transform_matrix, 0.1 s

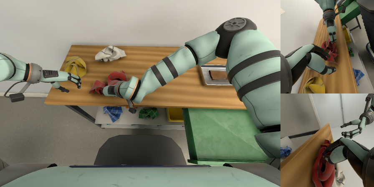R 377 135 899, 48 11 -87, 0 99 13, 0, tips 12 38 101, 18 43 103, 4 46 104. L 361 286 963, 2 -3 -100, -48 88 -4, 34, tips 13 -16 105, 18 -63 106, 3 -63 106. Base. Head 0 55. Camera 124 2 1356, 47 0 -88, 0 -100 0
right matrix: -0.877 0.004 0.481 0.377 0.067 0.991 0.113 0.135 -0.476 0.132 -0.869 0.899; gripper: 0.000; thumb: 0.012 0.038 0.101; index: 0.018 0.043 0.103; middle: 0.004 0.046 0.104
left matrix: -0.879 -0.477 0.018 0.361 -0.478 0.878 -0.032 0.286 0.000 -0.037 -0.999 0.963; gripper: 0.034; thumb: 0.013 -0.016 0.105; index: 0.018 -0.063 0.106; middle: 0.003 -0.063 0.106
base: 0.000 0.000 0.000
head: -0.002 0.959

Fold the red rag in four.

right matrix: -0.898 0.027 0.440 0.380 0.076 0.993 0.092 0.118 -0.434 0.116 -0.893 0.909; thumb: 0.015 0.049 0.096; index: 0.017 0.035 0.100; middle: 0.003 0.042 0.102
left matrix: -0.879 -0.477 0.017 0.361 -0.478 0.878 -0.031 0.286 0.000 -0.035 -0.999 0.963; thumb: 0.013 -0.016 0.104; index: 0.018 -0.063 0.105
